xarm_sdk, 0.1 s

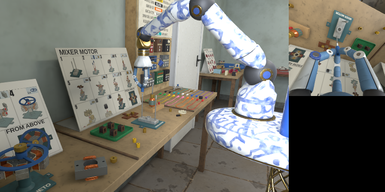R 580 33 205, -1 1 -100, 12 99 1, 9, tips 0 -11 146, 13 7 146, -10 7 146. Base. Camera -8 915 412, 53 -81 -25, -83 -55 3
arm.set_servo_cartesian([579.6, 33.0, 204.9, 179.7, -0.3, 173.3])
arm.set_gripper_position(55)
arm.move_thumb(0.0, -10.8, 146.1)
arm.move_index(12.8, 6.8, 146.0)
arm.move_middle(-10.3, 7.1, 145.9)
base.move(0.0, 0.0, 0.0)

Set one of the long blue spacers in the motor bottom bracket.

arm.set_servo_cartesian([579.6, 32.1, 200.7, 179.7, -0.3, 173.3])
arm.set_gripper_position(0)
arm.move_thumb(0.0, -2.2, 141.9)
arm.move_index(1.5, 0.3, 140.0)
arm.move_middle(-0.7, 2.5, 140.9)
